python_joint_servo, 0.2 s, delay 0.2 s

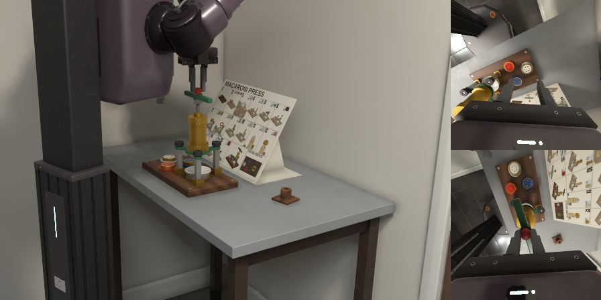R joints 127 14 -107 119 -65 27 133, 351 1 310, 0 0 -100, 89 -46 0, 21. L joints 122 50 -124 126 -71 12 -63, 387 201 243, -1 0 -100, 72 70 -1, 47. Torso joints 750. Base. Camera -910 -1163 630, 74 61 -29, 64 -76 2
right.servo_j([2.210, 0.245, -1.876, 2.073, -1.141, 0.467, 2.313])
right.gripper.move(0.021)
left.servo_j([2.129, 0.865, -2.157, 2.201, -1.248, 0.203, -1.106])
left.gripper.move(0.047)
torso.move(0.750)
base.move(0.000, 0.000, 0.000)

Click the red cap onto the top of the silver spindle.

right.servo_j([2.197, 0.241, -1.885, 2.073, -1.135, 0.451, 2.313])
right.gripper.move(0.001)
left.servo_j([2.128, 0.864, -2.157, 2.198, -1.247, 0.204, -1.108])
